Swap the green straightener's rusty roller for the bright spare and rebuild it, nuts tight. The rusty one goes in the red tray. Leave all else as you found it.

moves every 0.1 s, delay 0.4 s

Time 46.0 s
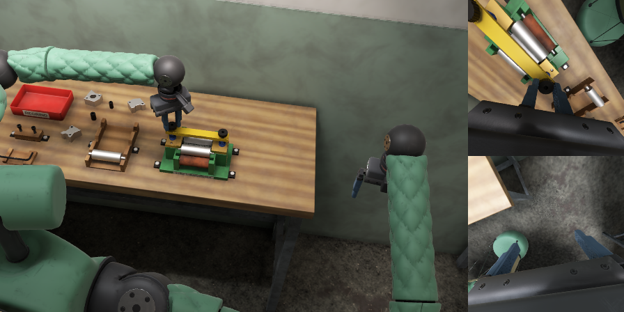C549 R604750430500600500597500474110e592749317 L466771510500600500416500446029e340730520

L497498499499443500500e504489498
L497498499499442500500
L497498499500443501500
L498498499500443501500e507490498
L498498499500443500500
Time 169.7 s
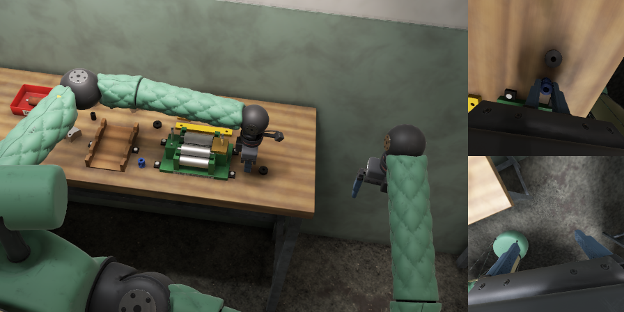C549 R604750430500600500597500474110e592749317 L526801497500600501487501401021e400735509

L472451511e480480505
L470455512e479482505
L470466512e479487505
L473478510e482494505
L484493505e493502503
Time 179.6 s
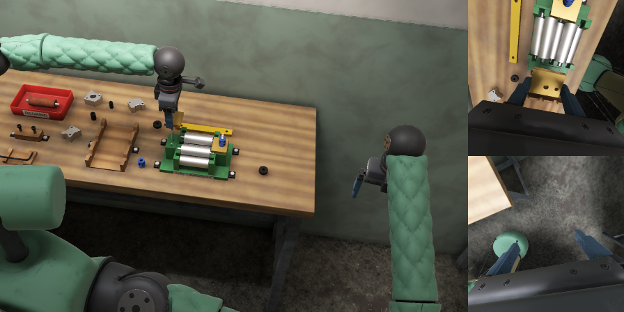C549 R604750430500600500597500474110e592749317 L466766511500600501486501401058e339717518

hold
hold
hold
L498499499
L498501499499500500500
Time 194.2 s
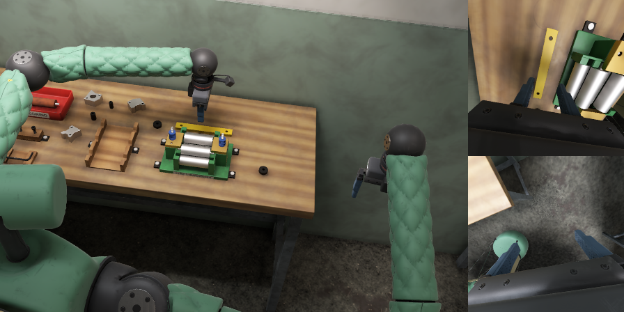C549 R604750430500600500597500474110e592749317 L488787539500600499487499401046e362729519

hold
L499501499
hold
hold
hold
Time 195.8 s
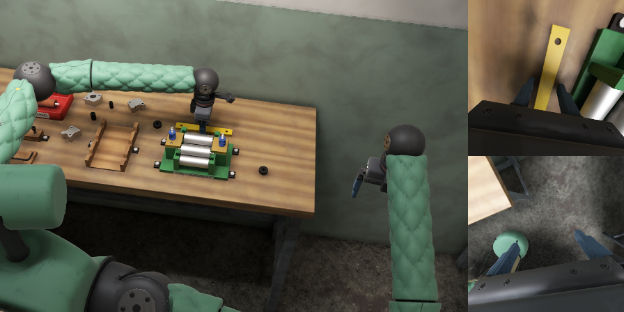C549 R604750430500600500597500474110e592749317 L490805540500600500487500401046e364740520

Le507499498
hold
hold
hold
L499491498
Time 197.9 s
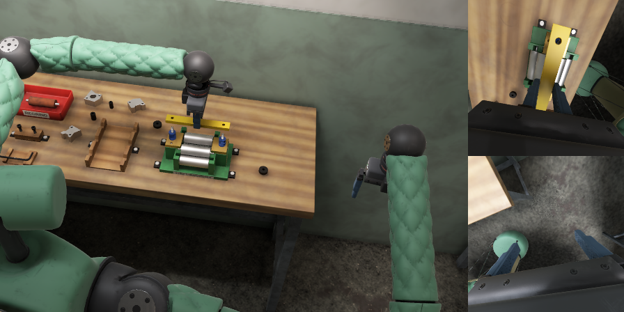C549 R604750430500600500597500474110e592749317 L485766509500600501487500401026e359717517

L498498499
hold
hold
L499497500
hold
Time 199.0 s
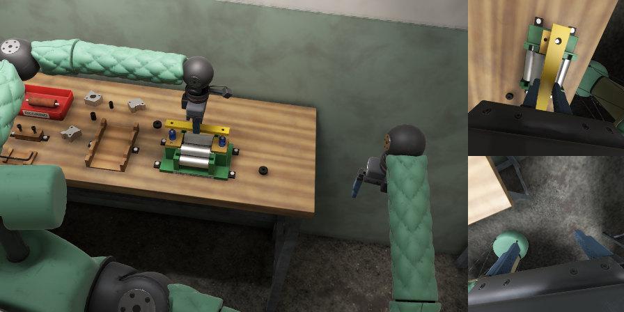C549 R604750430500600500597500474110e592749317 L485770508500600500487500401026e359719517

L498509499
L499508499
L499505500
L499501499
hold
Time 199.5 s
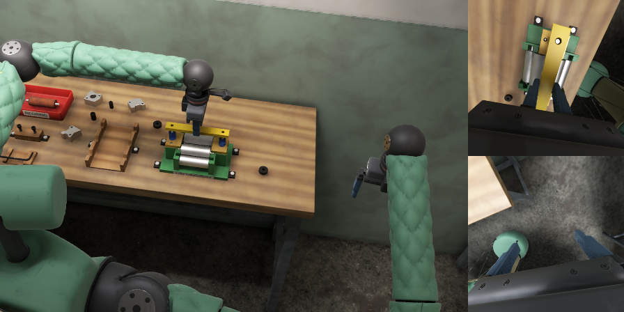C549 R604750430500600500597500474110e592749317 L485773508500600500487500401026e359720518

hold
hold
L499499500500500500520
hold
hold
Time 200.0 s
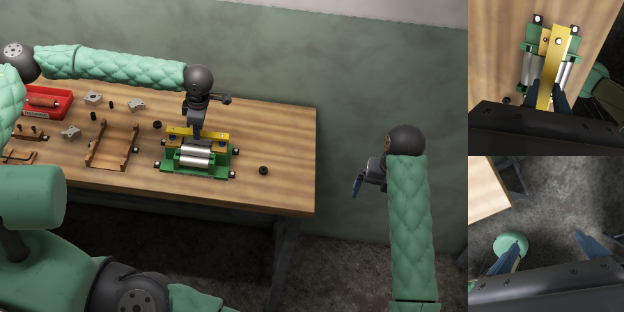C549 R604750430500600500597500474110e592749317 L485776508500600500487500401026e359722518

L498499499
hold
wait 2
L499491499
L497484501500499500500e504492498
L488479511500496500500
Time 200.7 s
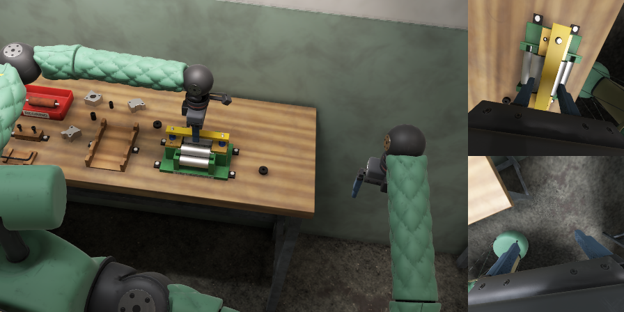C549 R604750430500600500597500474110e592749317 L485776508500600500487500401046e359723518

L478480522500491500500
L469489532500485500500
L465501536500480499500e470504504
L464510538500475499500e469505503
L466515536500471500500
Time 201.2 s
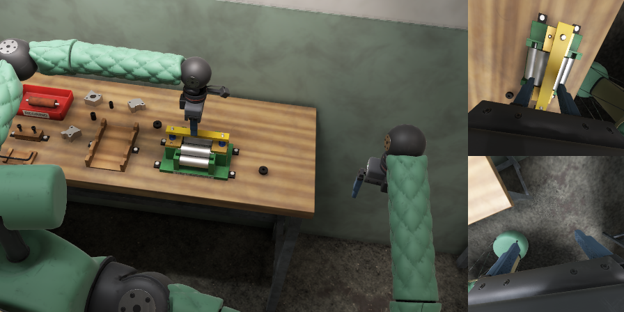C549 R604750430500600500597500474110e592749317 L482770511500600500491500400046e357719518

L468518533500469501500
L468522532500468500500
L471527530500469500500
L474530527500470500500e485515502
L482527517501473500500e492509501
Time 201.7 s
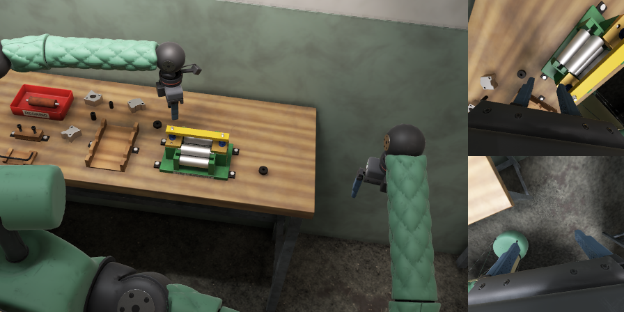C549 R604750430500600500597500474110e592749317 L463774529500600500535500406046e338720518

L490522509501477500500
L496516503500483500500
L498510501500488500500
L498505500500493500500
L498503499
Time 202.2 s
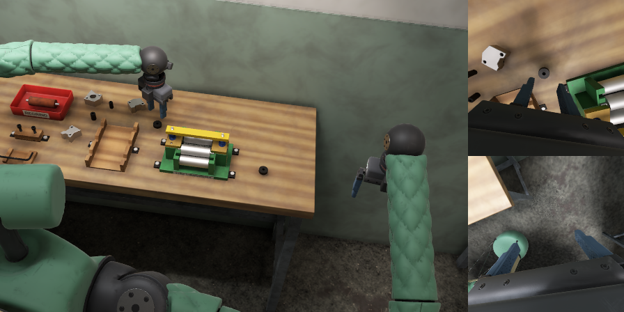C549 R604750430500600500597500474110e592749317 L450789542500600500579500439046e326726518

hold
hold
hold
hold
L499504500
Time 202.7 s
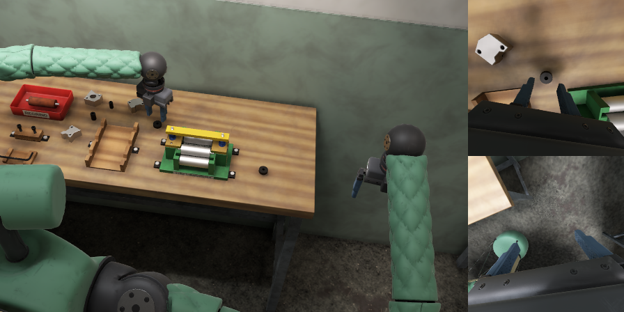C549 R604750430500600500597500474110e592749317 L449794542500600500588500452046e325729518

L499510500
L499517499
L499520499
L499517499e509511502
L499510499e507505501
L499504499
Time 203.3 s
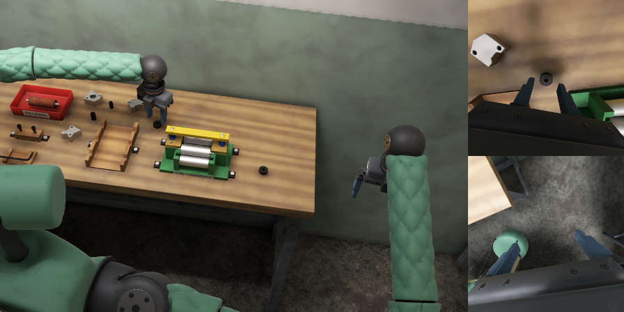C549 R604750430500600500597500474110e592749317 L449797543500600500588500452046e325730519

hold
L499498500
L499498500500500500460
L499498500500500500460
L499498499500500500460
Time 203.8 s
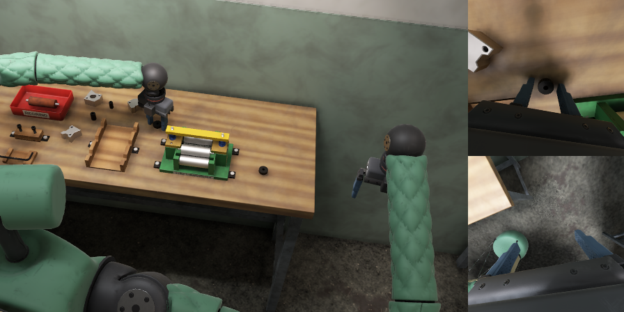C549 R604750430500600500597500474110e592749317 L450804542500600500588500452046e326733519

L499498499500500500460
L499499499500500500490
L499499500500500499490
L499499500500500499490
hold
L498499499
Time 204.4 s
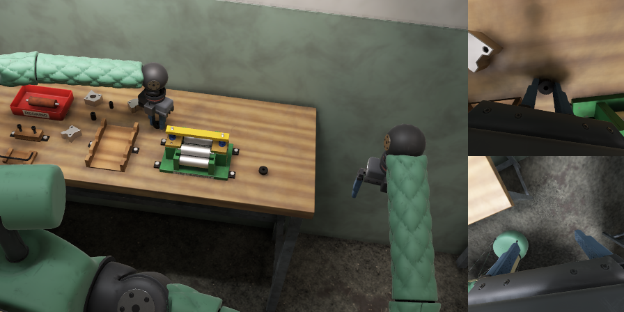C549 R604750430500600500597500474110e592749317 L450804542500600500588500452029e326733519

hold
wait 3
L500492497500496500500
L502483493500490500500
L506470484501482500500
L508462476500475500500e512478498
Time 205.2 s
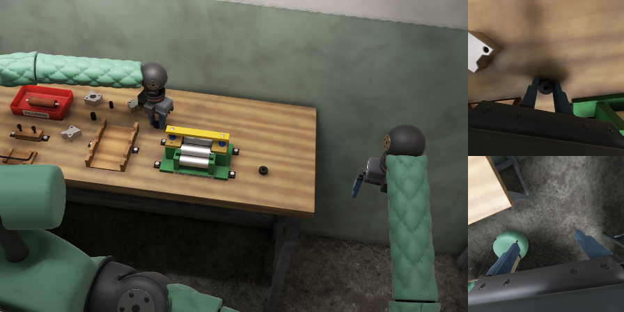C549 R604750430500600500597500474110e592749317 L450804542501600500588499452029e325734519

L510457471500469500500
L512455470500465500500
L513455468500461500500
L512458467499459500500e519472495
L513460466499460500500e520469493
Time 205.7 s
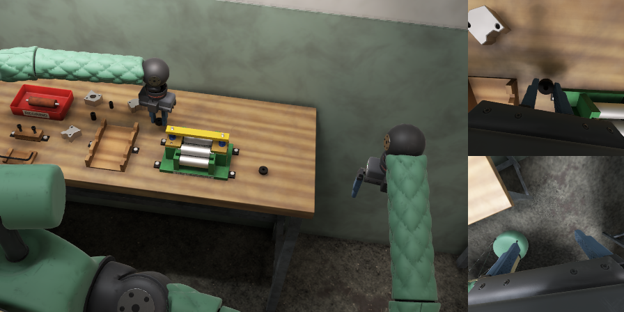C549 R604750430500600500597500474110e592749317 L452794537500600500597500476029e327727519

L513464466500462500500
L511478470500466500500
L508491476500471499500
L503503487500479499500
L500507496500485500500
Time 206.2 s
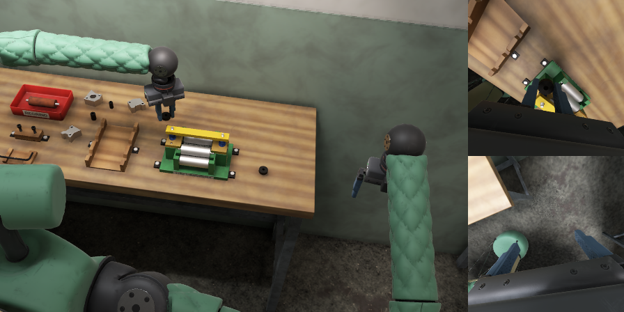C549 R604750430500600500597500474110e592749317 L461771520500600500589500546029e334710516

L499506500
L499504500500498500500
hold
L499500499
hold
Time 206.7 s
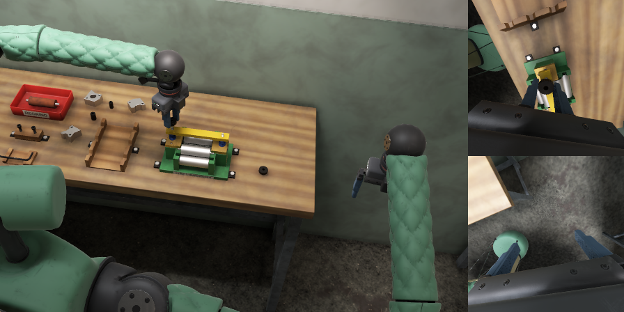C549 R604750430500600500597500474110e592749317 L466767510500600500558500582029e339704514

L498499499
Le505500500
hold
hold
L499499499
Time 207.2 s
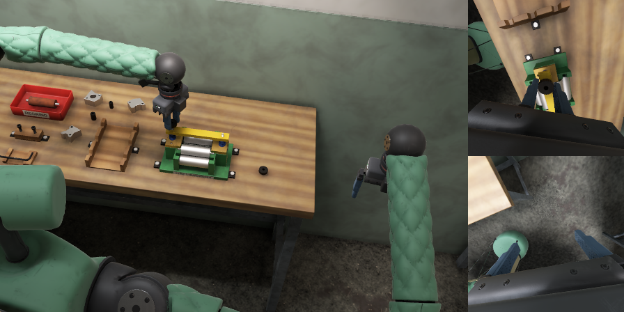C549 R604750430500600500597500474110e592749317 L466769510500600500556500583029e339705515

L499500500
L499502500
L499503499
L499503499
L498502499
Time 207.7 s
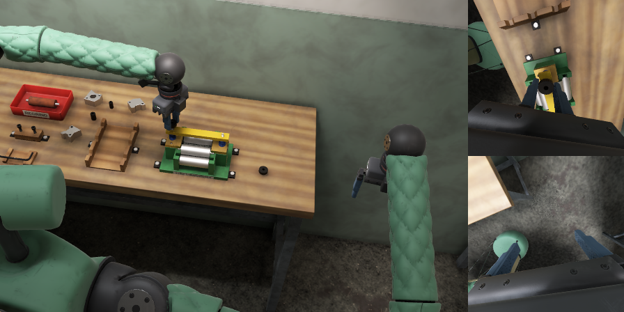C549 R604750430500600500597500474110e592749317 L466769510500600500556500583029e339704514

L498500499500500499500
hold
hold
L499500499500524500500
L499500500500547500500e506517505
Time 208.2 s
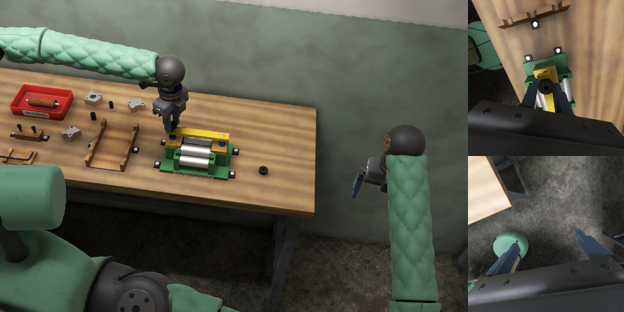C549 R604750430500600500597500474110e592749317 L466771510500600500556500583029e339705515

L499500500500556499500
L499500499500555500500e506518505
L499500499500556500500
L499500499500556500500e506516504
L499500499500555500500
L499500499500554500500e507515503
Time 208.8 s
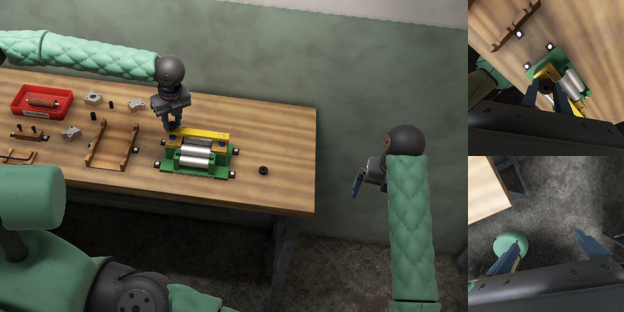C549 R604750430500600500597500474110e592749317 L466771510500600500591500542029e339710516

L499500499500555500500
L499500499500555500500e506515503
L499500499500555500500
L499500499500554500500e506515503
L499500499500555500500
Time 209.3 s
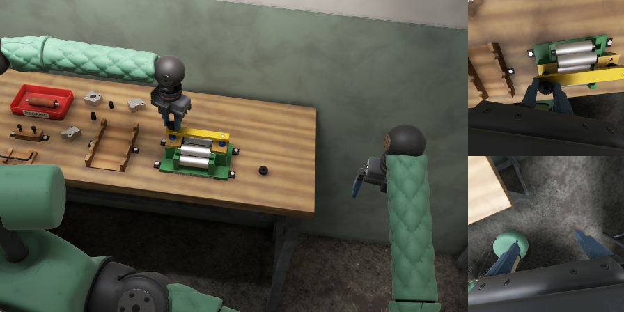C549 R604750430500600500597500474110e592749317 L466771510500600500583500444029e339717518

L499500499500555500500e506513502
L499500499500554500500
L499500499500555500500e506513502
L499500499500555500500
L499500499500555500500e506510501
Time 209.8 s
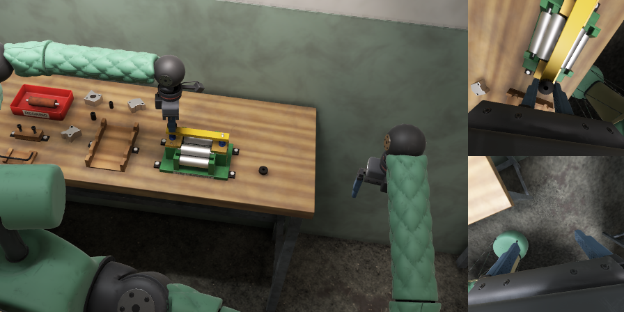C549 R604750430500600500597500474110e592748317 L466771510500600500495500400029e339723519

L499500499500555500500
L499500499500554500500
L499500499500556500500e507509501
L499500499500556500500
L499500499500556500500
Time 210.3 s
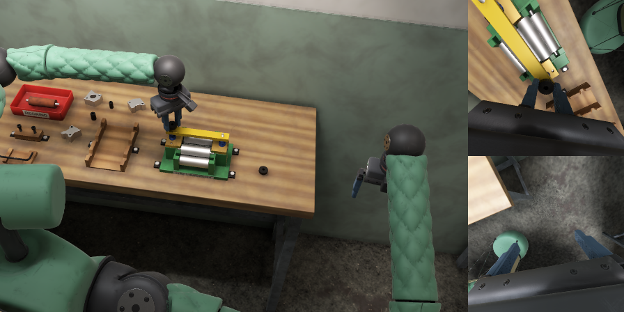C549 R604750430500600500597500474110e592749317 L466771510500600500413500451029e340728520

L499500499500555500500e505511501
L499500499500555500500
L499500499500554500511e505510501
L499500499500539500500
L499500499500518500500
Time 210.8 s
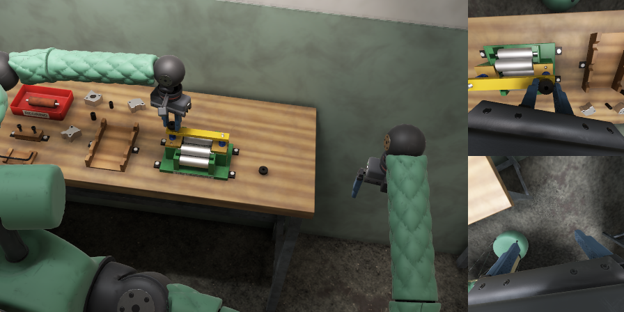C549 R604750430500600500597500474110e592749317 L466771510500600500412500548029e341733520

hold
hold
L498498499500484499500
L499498499500462499500e505495499
L499498500500449500500
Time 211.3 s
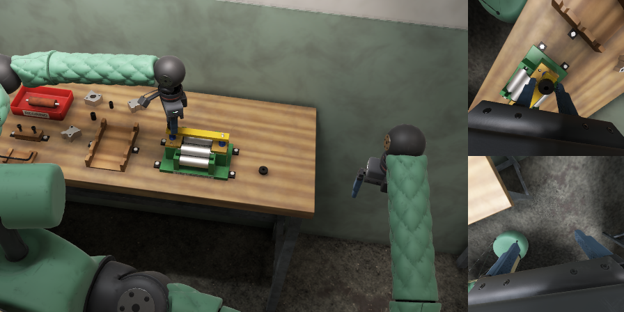C549 R604750430500600500597500474110e592748316 L466772510500600500470500595040e341736521

L499497500500445500500
L499497499500446500500e505493499
L498499499500445500500
L498499499500445500500
L498498500500446500500e505493499
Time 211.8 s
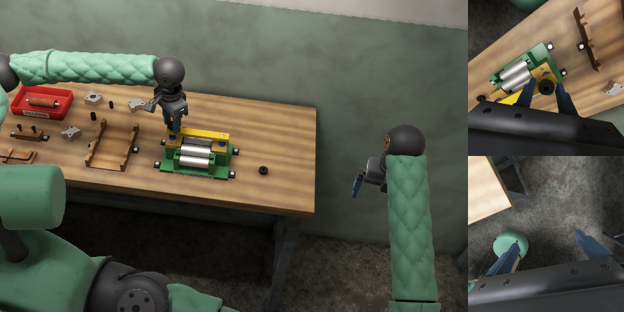C549 R604750430500600500597500474110e592749317 L466772510500600500429500571040e341734520

L499498500500445500500
L499498499500446500500
L499499499500446500500e505494499
L499499500500446500500
L498498500500445500500e504493499
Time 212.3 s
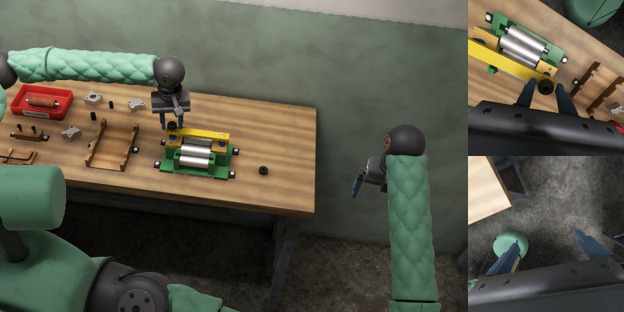C549 R604750430500600500597500474110e592749317 L466772510500600500403500478040e340729520

L498499499500446500500
L499498499500447500500e503493499
L499499499500446500500
L499498499500446500500e504490498
L499498499500446499500
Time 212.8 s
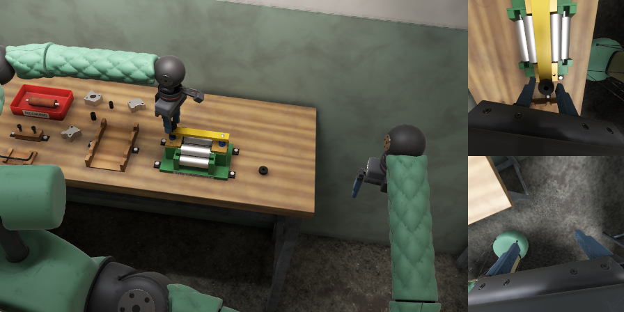C549 R604750430500600500597500474110e592749317 L466772510500600500468500405040e340725519

L499498499500445500500e504490498
L498499500500446500500
L499498500500446500500
L498499499500445500500e506489497
L498498499500447500500
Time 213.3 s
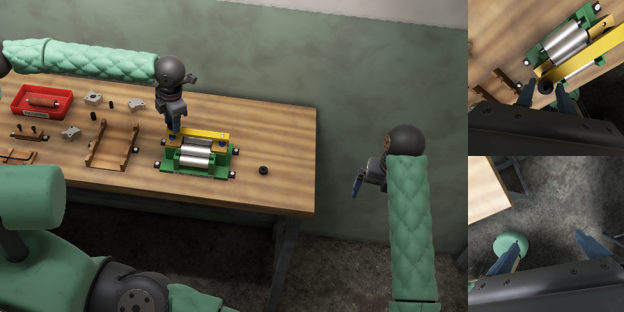C549 R604750430500600500597500474110e592749317 L466771510500600500563500423040e339719518

L499497499500446499500
L499499499500445499500e506489497
L499499499500443500500
L498498499500453500477
L499498500500476500500
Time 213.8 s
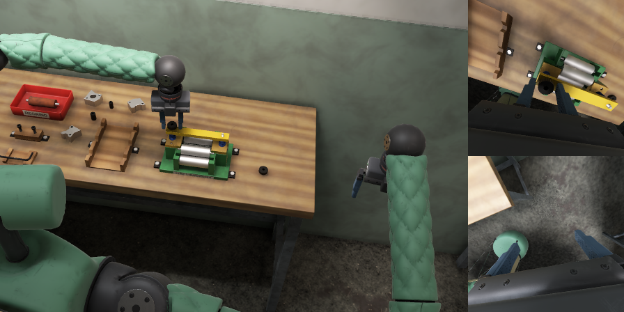C549 R604750430500600500597500474110e592749317 L466771510500600500599500512040e339712517

hold
hold
L499499499500500500500
hold
hold
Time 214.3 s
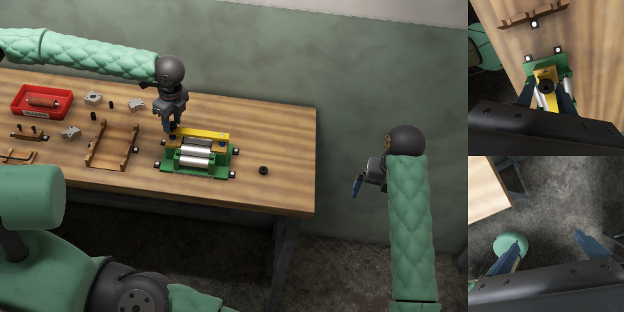C549 R604750430500600500597500474110e592749317 L466771510500600500557500582032e339706515

hold
L499499499500524500500e505507502
L499499499500547500500
L499499499500556500500e505518505
L499499499500555500500
L499499499500554500500e506516504
L499499499500554500500
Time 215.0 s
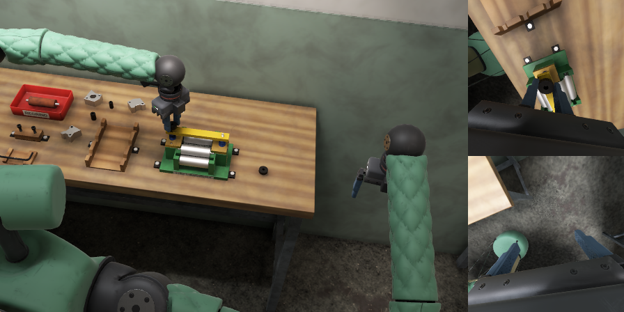C549 R604750430500600500597500474110e592749317 L466771510500600500575500566029e339707515

L499499499500555500500e506516504
L499499499500555500500
L499499499500555500500e506515503
L499499499500555500500
L499499499500554500500e505515503
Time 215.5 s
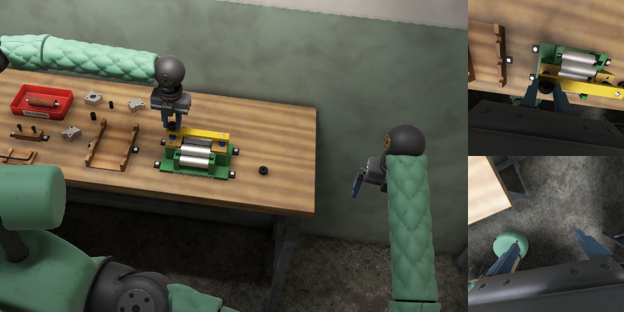C549 R604750430500600500597500474110e592749317 L466771510500600500596500471029e339715517

L499499499500555500500
L499499499500555500500e506512502
L499499499500554500500
L499499499500555500500e505513502
L499499499500554500500
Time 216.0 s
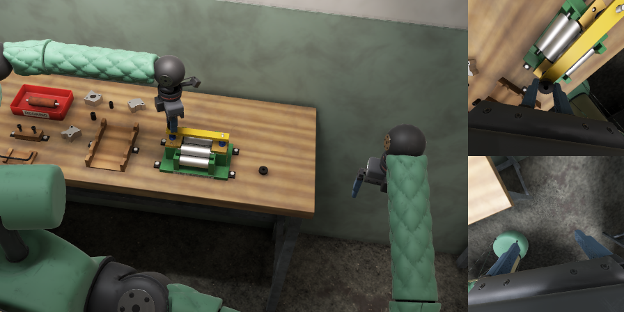C549 R604750430500600500597500474110e592749317 L466771510500600500525500403029e339721519

L499499499500555500500e507510501
L499499499500554500500
L499499499500554500500
L499499499500555500500e507510501
L499499499500555500500
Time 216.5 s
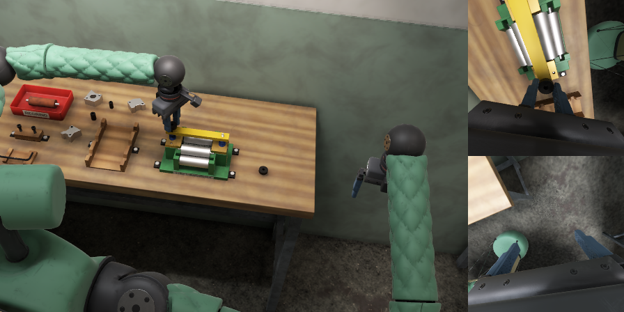C549 R604750430500600500597500474110e592749317 L466771510500600500431500428029e340727520

L499499499500554500500
L499499499500555500500e506510501
L499499499500553500500
L499499499500554500500e505509501
L499499499500554500511
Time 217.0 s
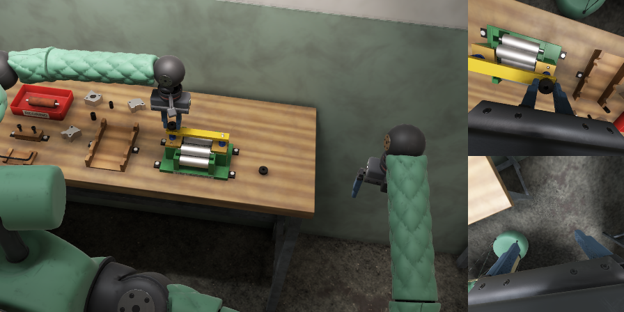C549 R604750430500600500597500474110e592749317 L466771510500600500402500521029e340731520

L499499499500539500500
L499499499500517500500
hold
L498499499500499500500
L498499499500483500500e503498500
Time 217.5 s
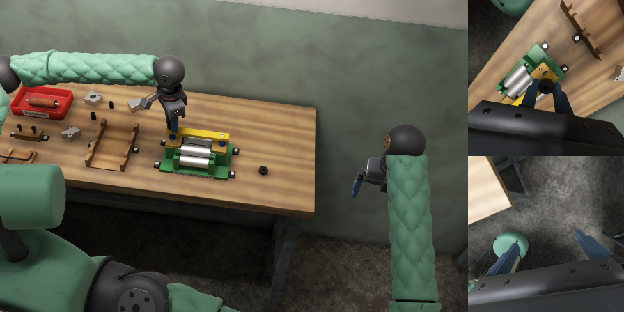C549 R604750430500600500597500474110e592748317 L466772510500600500463500593038e341735521

L499499499500462500500
L499498500500449500500e505493499
L498499500500446500500
L499497500500446500500
L499498499500446500500e505494499
